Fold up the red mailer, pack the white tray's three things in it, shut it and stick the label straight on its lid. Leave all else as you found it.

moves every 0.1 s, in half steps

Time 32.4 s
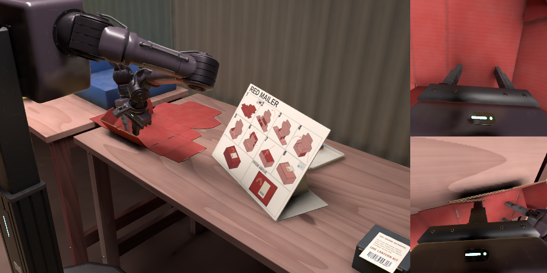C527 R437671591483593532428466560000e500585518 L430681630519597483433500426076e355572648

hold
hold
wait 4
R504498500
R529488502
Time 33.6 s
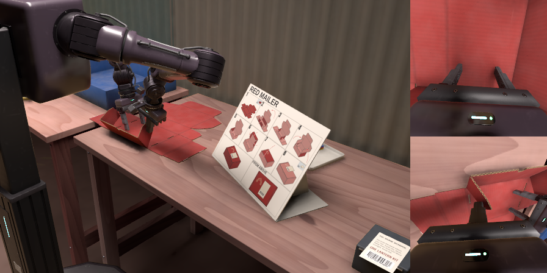C527 R452666588483593532428466560000e503580508 L430681630519597483433500426076e355572648

R554504450497500499500
R565514454488500497500e506476469
R580520463475500493500
R591522469468502492500
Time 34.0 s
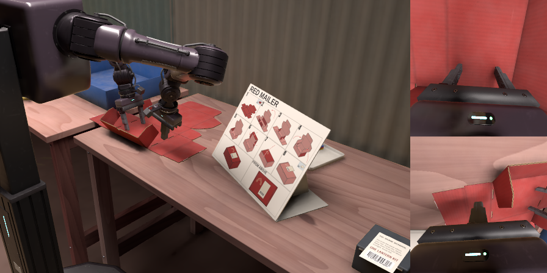C527 R468669579486597521427476564000e505575501 L430681630519597483433500426076e355572648

R591524469469502490500
R591524464475502489500
R591526458482502488500
R586528458485500487500
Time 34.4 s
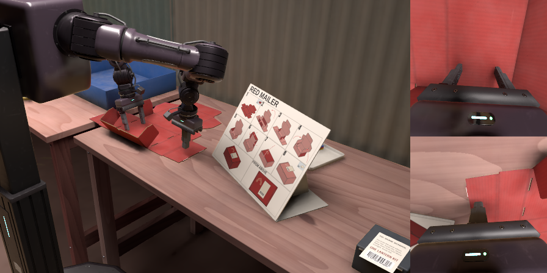C527 R488675570495600504427493568000e505574503 L430681630519597483433500426076e355572648

R575530462488500488500e501496502
R541530480494500492500
R511524500
R495514504
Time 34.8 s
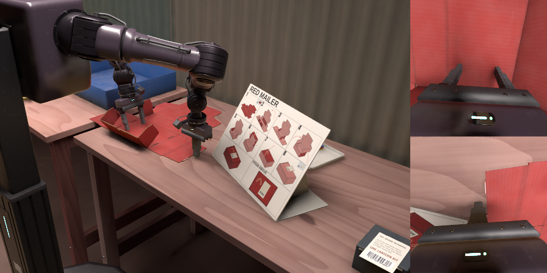C527 R496681567499600500426499567000e505574503 L430681630519597483433500426076e355572648

R497504503
hold
hold
R494506507
R490510513499500498500
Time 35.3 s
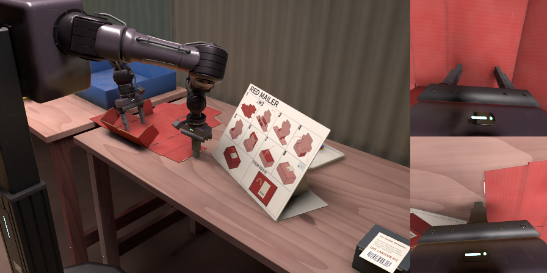C527 R495681567499600500426499568000e505575504 L430681630519597483433500426076e355572648

R488508516
R487502515
R490496511
R489490509501498502500
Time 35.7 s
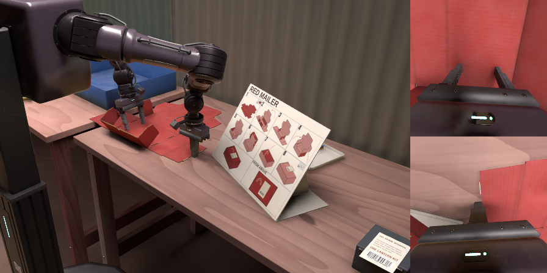C527 R494682569501600499427501568000e504576507 L430681630519597483433500426076e355572648

R490480511
R488470512
R483458516
R480450520
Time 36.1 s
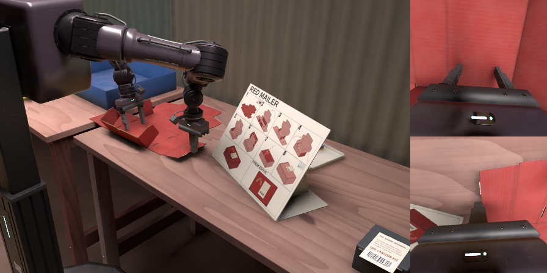C527 R493676570501600499426502567000e505574506 L430681630519597483433500426076e355572648

R476450524
R471452528e503480516
R466460532
R471470528
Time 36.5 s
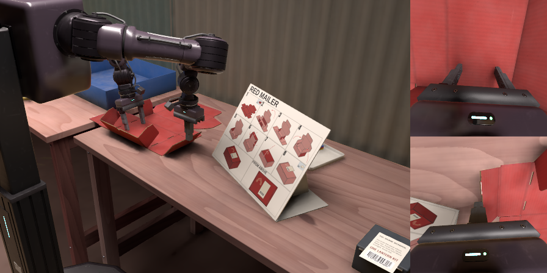C527 R488666574501600499426501567000e505570510 L430681630519597483433500426076e355572648

R497496503
R526520484
R546526495
R555520520
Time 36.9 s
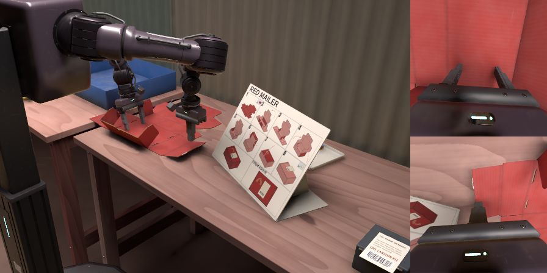C527 R492668574500600499426501567000e505571508 L430681630519597483433500426076e355572648

R550512554
R544508579
R527514591
R511524589e470512592
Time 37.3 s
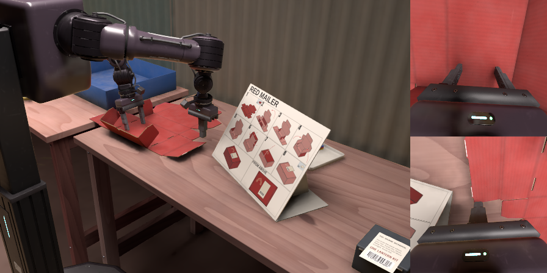C527 R502671589500600499426500567000e502573522 L430681630519597483433500426076e355572648

R493536579e464518586
R483540565e462524573
R482538539
R488528518
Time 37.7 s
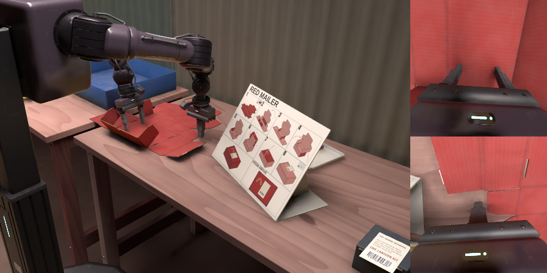C527 R499679603500600499426500567000e495577538 L430681630519597483433500426076e355572648

hold
R499504498
hold
hold
